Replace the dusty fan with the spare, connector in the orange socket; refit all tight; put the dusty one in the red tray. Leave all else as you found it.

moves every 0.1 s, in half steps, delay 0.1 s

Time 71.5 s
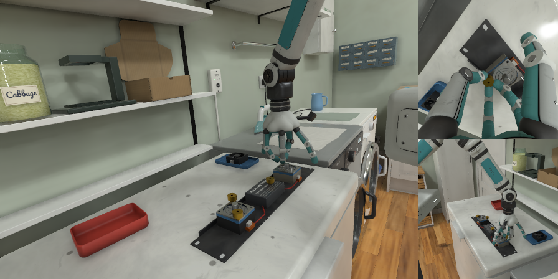C514 R550563423500600500430500428016t500484646i590471645m510513646r492513645l410470645e577422364

R504496498500398500500
R502494498500396500500m493486492r506492495
R502494498500402500500
R504496500500436502500
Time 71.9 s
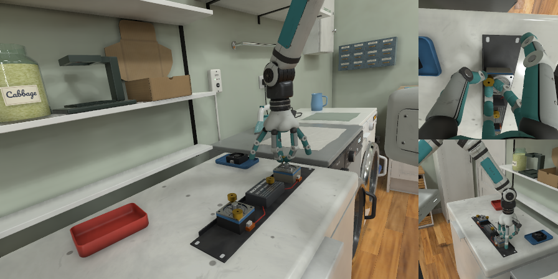C514 R550563423500600500502500400016t500484646i590471645m510513646r492513645l410470645e577421364

hold
R502498500500498500500
Rt500510494i499500500m495489493r503495497l500501500
R502498498500500500500t500510495m495489494r503496498
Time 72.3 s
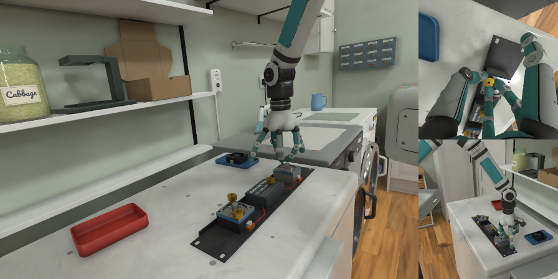C514 R550562423500600500521500402016t500484646i589471645m510513646r492513645l410470645e577421364

hold
R504496500m495490494r503496497l501500500
R504484500
R502472498
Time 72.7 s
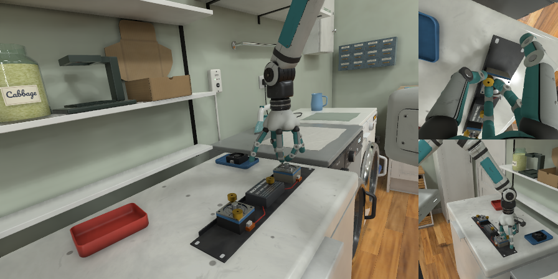C514 R550562423500600500521500402017t500483646i588471645m511513646r492513645l411471645e577421364

R492464485500508500500
R483464470500520500500
R466476445500542500500
R452490425500560500500t500512493m493489493r503494497
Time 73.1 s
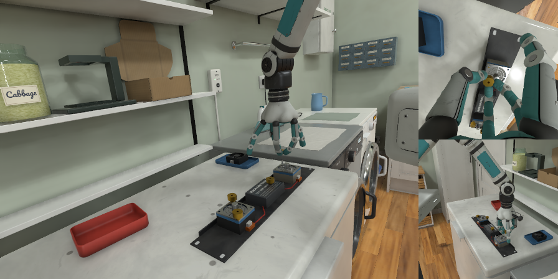C514 R547555419500600500509500400017t500483646i588471645m511513646r492513645l411471645e578416359

R443498413500570500500t500514492m492488492r504493496
R440498410500574500500t501515491m492487492r505492496
R442498407498574502500r505492495
R445498411498572502500
